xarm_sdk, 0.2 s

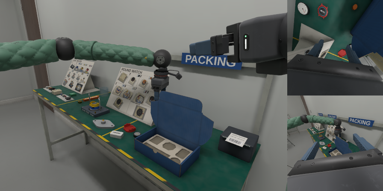R 581 -453 436, 58 81 -11, 81 -56 15, 110. L 879 -86 155, 0 0 -100, -96 -27 0, 72. Base. Camera 255 -556 438, 69 65 -31, 69 -73 1
right.set_servo_cartesian([580.9, -453.4, 435.8, 125.4, -79.5, 109.4])
right.set_gripper_position(850)
left.set_servo_cartesian([878.8, -86.3, 155.1, 179.9, 0.1, -74.4])
left.set_gripper_position(555)
base.move(0.0, 0.0, 0.0)

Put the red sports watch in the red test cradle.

right.set_servo_cartesian([581.1, -453.6, 435.7, 125.0, -79.5, 109.7])
left.set_servo_cartesian([912.8, -129.6, 128.3, 179.8, 0.2, -79.9])
